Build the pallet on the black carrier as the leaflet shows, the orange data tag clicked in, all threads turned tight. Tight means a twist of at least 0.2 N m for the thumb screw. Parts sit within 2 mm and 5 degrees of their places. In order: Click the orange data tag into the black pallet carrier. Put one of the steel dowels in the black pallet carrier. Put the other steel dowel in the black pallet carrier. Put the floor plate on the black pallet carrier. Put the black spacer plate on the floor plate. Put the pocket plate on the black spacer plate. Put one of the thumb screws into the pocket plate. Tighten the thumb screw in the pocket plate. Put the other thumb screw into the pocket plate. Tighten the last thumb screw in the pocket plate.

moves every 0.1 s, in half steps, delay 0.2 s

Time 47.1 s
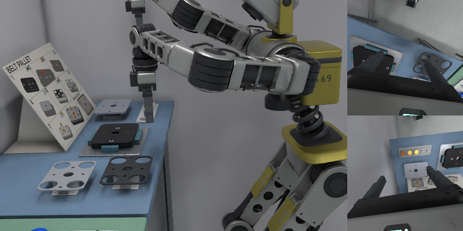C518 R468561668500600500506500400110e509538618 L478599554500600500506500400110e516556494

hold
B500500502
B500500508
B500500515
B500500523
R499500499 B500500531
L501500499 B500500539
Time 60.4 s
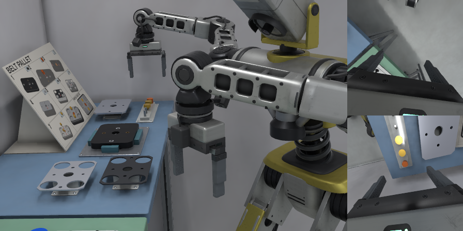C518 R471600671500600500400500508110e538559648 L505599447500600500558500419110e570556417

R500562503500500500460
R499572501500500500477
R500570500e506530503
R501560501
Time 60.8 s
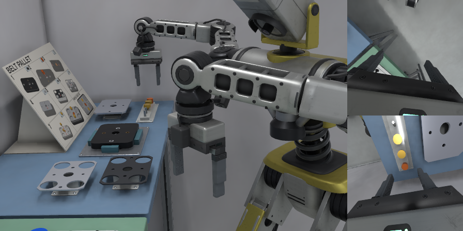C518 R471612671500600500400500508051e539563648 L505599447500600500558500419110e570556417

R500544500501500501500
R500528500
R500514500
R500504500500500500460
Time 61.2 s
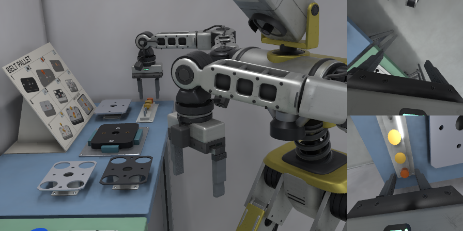C518 R471622671500600500400500508051e540567648 L505599447500600500558500419110e570556417

R500500500500500500460
R500498500500500500460
R500500500500500500490
R500496500500500500490
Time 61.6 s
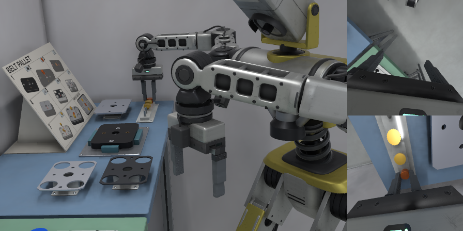C518 R471623671500600500400500508022e540567648 L505599447500600500558500419110e570556417

R500476500500500500490
R498454493
R492446464
R482450430
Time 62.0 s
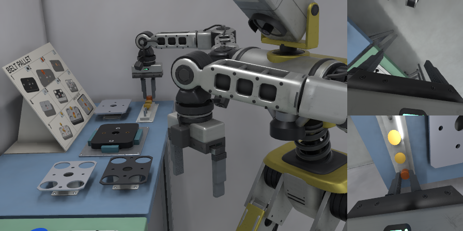C518 R471618670500600500400500508022e540565648 L505599447500600500558500419110e570556417

R473468404e489496501
R471490388
R469500381
R469500381
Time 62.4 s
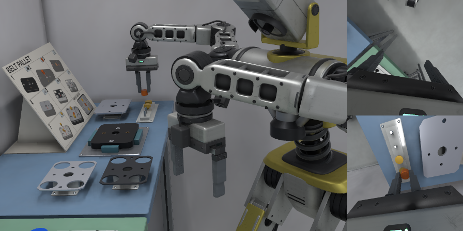C518 R467611655500600501400500508022e539563648 L505599447500600500558500419110e570556417

R468500380e449502500
R468502380e438506498
R468500380e427506494
R469500381e419508489
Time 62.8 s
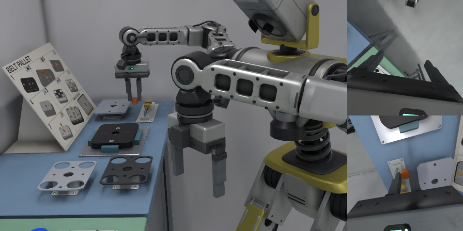C518 R459611626500600501400500508022e527563648 L505599447500600500558500419110e570556417

R469500381
R469500381
R471504385
R474510397
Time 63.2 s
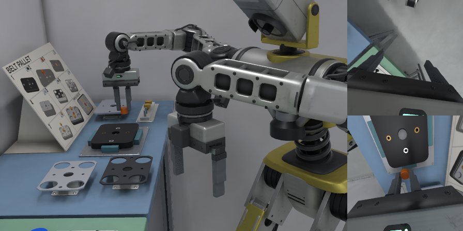C518 R453611600500600501400500508022e508565644 L505599447500600500558500419110e570556417

R482524430
R491534465
R497526489
hold
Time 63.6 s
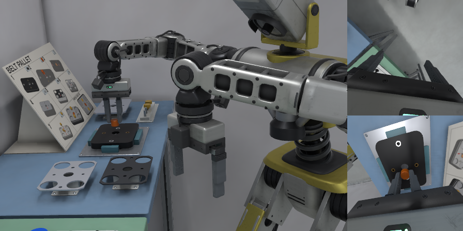C518 R449615584500600501400500508022e495567638 L505599447500600500558500419110e570556417

hold
hold
R500502503
R501506501
R501510501
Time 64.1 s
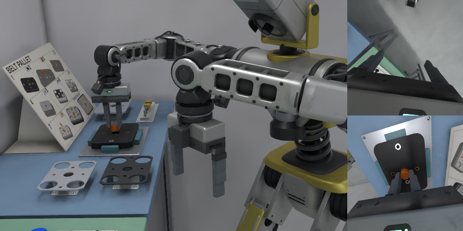C518 R449617584500600500400500508022e495567638 L505599447500600500558500419110e570556417

R501512501
R501512501
R500510500
R500510500
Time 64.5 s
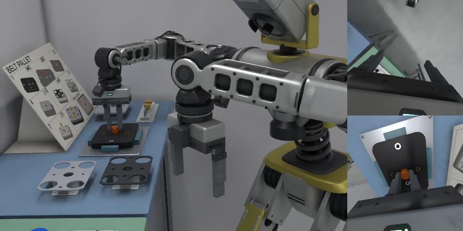C518 R449619584500600500400500508022e495567639 L505599447500600500558500419110e570556417

R499514501499500499500
R499514501
R500514500
R501518501
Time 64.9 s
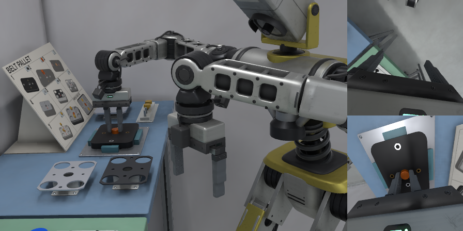C518 R449621584500600500400500508022e496567639 L505599447500600500558500419110e570556417

R501520501
R500518503
R499514501
R499508501
R500504503
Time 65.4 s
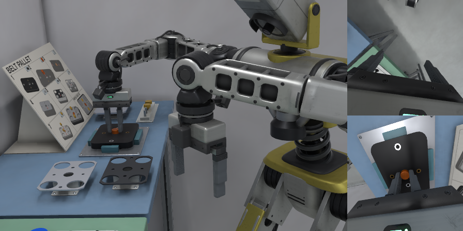C518 R449621584500600499400500508022e496567639 L505599447500600500558500419110e570556417

hold
hold
R500500500500500500500
hold
hold
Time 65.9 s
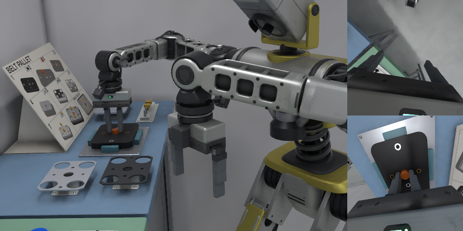C518 R449621584500600499400500508022e496567639 L505599447500600500558500419110e570556417

hold
R499500501500500500521
hold
R500500500
hold
R500494500
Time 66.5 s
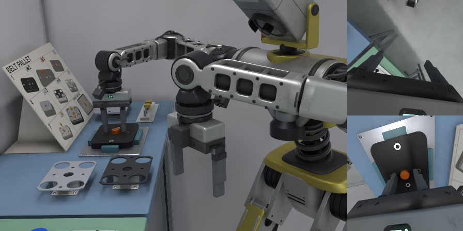C518 R449621584500600499400500508043e496567639 L505599447500600500558500419110e570556417

R500476503
R505460515
R518458546
R533470578501500499487
R541486598
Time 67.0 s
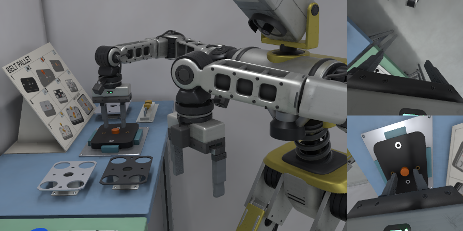C518 R450615586500600499400500508043e500566641 L505599447500600500558500419110e570556417

R543498608e608480532
R544502609e608488524
R543504608e601494516
R541510604e590498508
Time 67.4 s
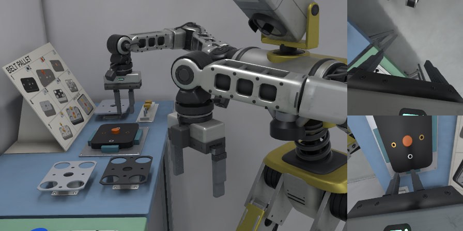C518 R459612608500600500400500508030e522561647 L505599447500600500558500419110e570556417

R538514593
R528518571
R517518544
R507512519
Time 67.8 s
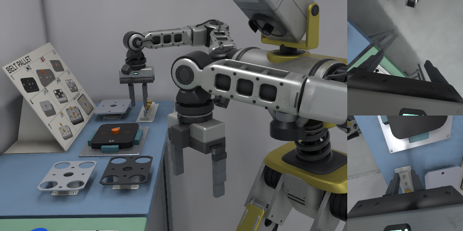C518 R467615629500600499400500508030e537561648 L505599447500600500558500419110e570556417

hold
R500500500
hold
R500504500
R500516497501498501500
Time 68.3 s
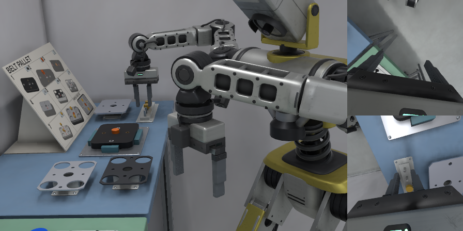C518 R469617633500600500400500508030e539561648 L505599447500600500558500419110e570556417

R500528497
R501530499
R501524499
R500512500
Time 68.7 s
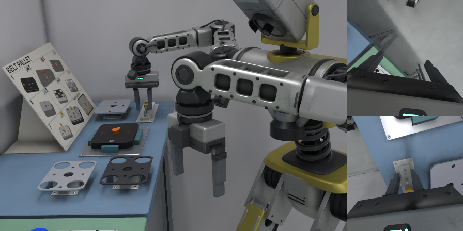C518 R469621632500600500400500507030e539561648 L505599447500600500558500419110e570556417

R500504500499500501470
hold
hold
hold
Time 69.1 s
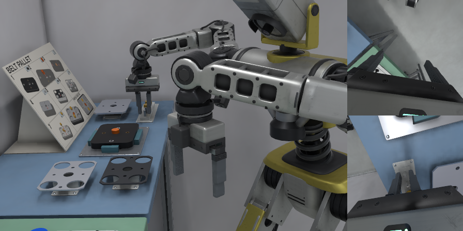C518 R469623632499600500400499507007e539561648 L505599447500600500558500419110e570556417

R500494500
R500474500
R497452495e497498500
R493434475e482496500
R483434450
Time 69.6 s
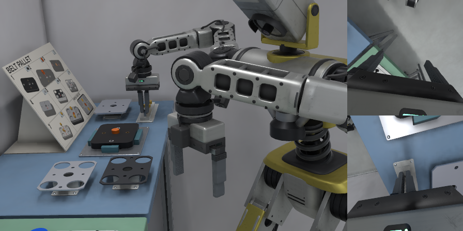C518 R469619632499600500400499507006e539561648 L505599447500600500558500419110e570556417

R474462418
R466488397
R466500389
R466500389e400516486
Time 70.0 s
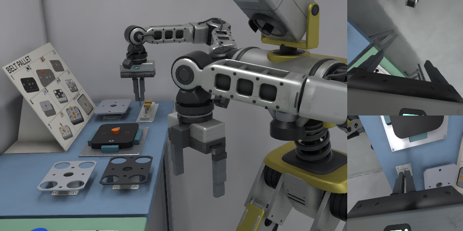C518 R464609619499600500400499507006e528559648 L505599447500600500558500419110e570556417

R466500389
R463500389
R466502389
R466502391
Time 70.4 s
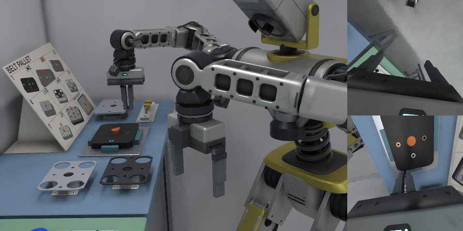C518 R457609595500600500400500507006e506563643 L505599447500600500558500419110e570556417

R467506396
R471514410
R481526443
R492532476
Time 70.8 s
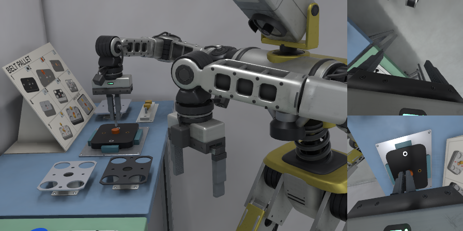C518 R449610572500600500400500507006e484571631 L505599447500600500558500419110e570556417

R500522494
R501506499
hold
hold
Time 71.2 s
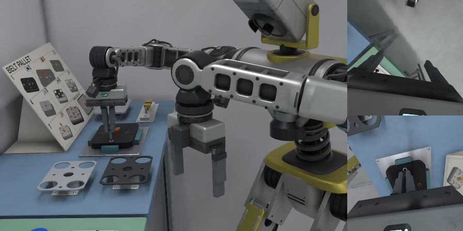C518 R448615567499600500400499507006e482572629 L505599447500600500558500419110e570556417

R499502501
R499506501
R499510501500500497500
R499510501
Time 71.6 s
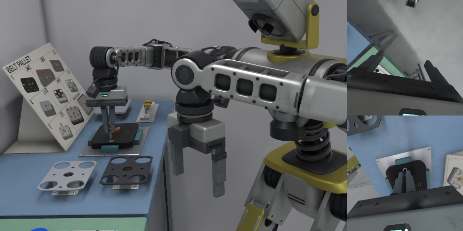C518 R448615567499600500400499507006e482572629 L505599447500600500558500419110e570556417

R500512500
R500512500
R500512500
R500512500
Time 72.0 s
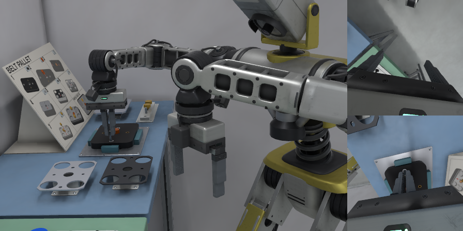C518 R447617567501600500400501507006e482573629 L505599447500600500558500419110e570556417

R500512500
R500508500
hold
hold
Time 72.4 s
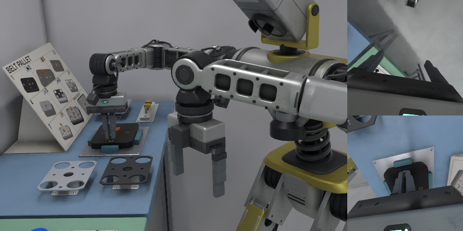C518 R447620567500600500400500507006e482573629 L505599447500600500558500419110e570556417

R500502500500500500520
hold
hold
hold
R500488500
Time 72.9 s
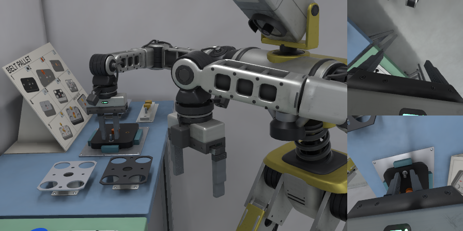C518 R447620567500600500400500507026e482573629 L505599447500600500558500419110e570556417

R500468503
R506458524
R517462559
R526476588500502500504
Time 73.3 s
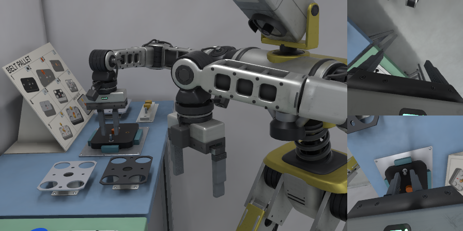C518 R448614569500600500400500507026e484572630 L505599447500600500558500419110e570556417

R530492605e597460560
R533502610e608462554
R533502613e609470544
R533502613e602474530
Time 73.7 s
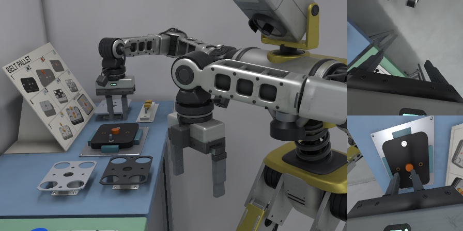C518 R453612587500600500400500508030e497565640 L505599447500600500558500419110e570556417

R532504612
R532504612
R532502612
R531506609
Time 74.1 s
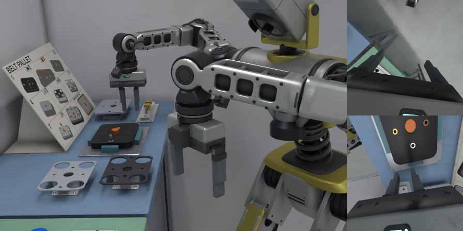C518 R461612614500600499400500508030e525558647 L505599447500600500558500419110e570556417

R531510603e559502500
R525514586e544506499
R519518563501502499500e530508500
R510516536
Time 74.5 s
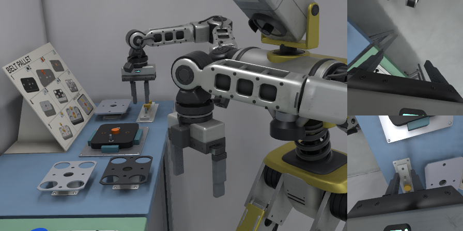C518 R468614636500600499400500508030e539558647 L505599447500600500558500419110e570556417

R505508515
R500502503501500501500
hold
hold
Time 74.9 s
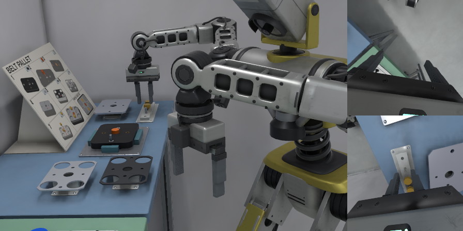C518 R469617641500600500400500509030e541559647 L505599447500600500558500419110e570556417

hold
hold
hold
R499500499
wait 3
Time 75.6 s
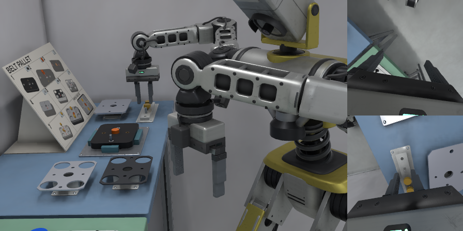C518 R469616641500600500400500509030e541559647 L505599447500600500558500419110e570556417

R501514499
R503528500
R501532501
R501526501
R500516500
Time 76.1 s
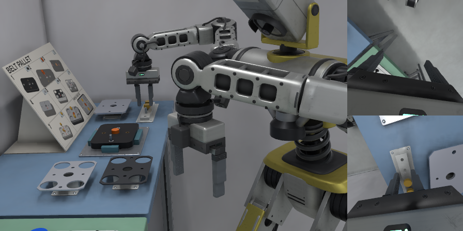C518 R469620640500600500400500509030e541559648 L505599447500600500558500419110e570556417

hold
hold
R500498500500500500470
hold
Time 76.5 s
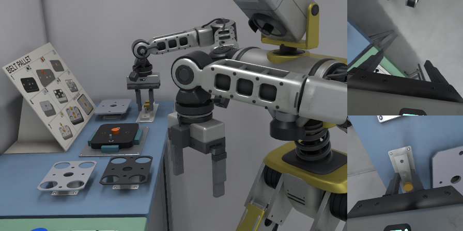C518 R469623641500600500400500509030e541560648 L505599447500600500558500419110e570556417

hold
hold
R500498500
R500482500
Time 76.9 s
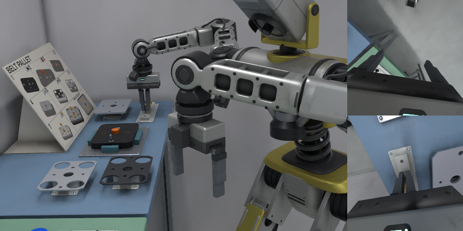C518 R469623641500600500400500509006e541560648 L505599447500600500558500419110e570556417

R500460497
R495438485
R487432467e482490500
R472454438e460496502
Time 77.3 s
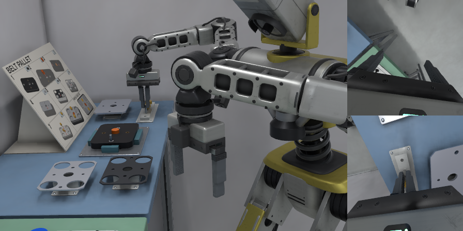C518 R469617640500600500400500509006e541558647 L505599447500600500558500419110e570556417

R463482413e442500502
R458496400
R458500398
R459500399
